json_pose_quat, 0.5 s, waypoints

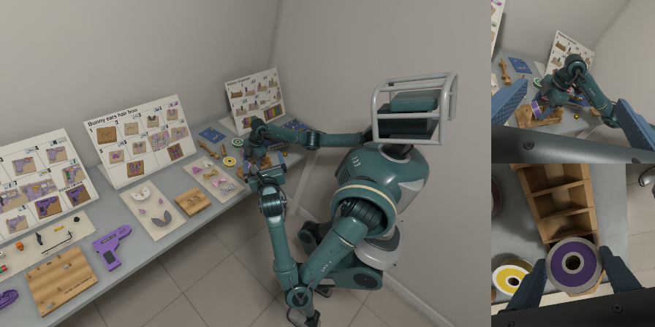R 530 -2 59, 2 5 -100, -97 26 -1, 65. L 400 202 302, 57 -82 -7, -74 -55 39, 110. Base. Camera 157 850 894, 32 -67 -67, -85 -51 11
{"right": {"position": [0.530, -0.002, 0.059], "rotation": [0.026, -0.609, 0.792, 0.015], "gripper": 0.065}, "left": {"position": [0.400, 0.202, 0.302], "rotation": [0.430, 0.703, -0.200, 0.529], "gripper": 0.110}, "base": [0.000, 0.000, 0.000]}

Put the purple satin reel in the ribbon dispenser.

{"right": {"position": [0.530, -0.002, 0.071], "rotation": [0.058, -0.608, 0.791, 0.038], "gripper": 0.061}}
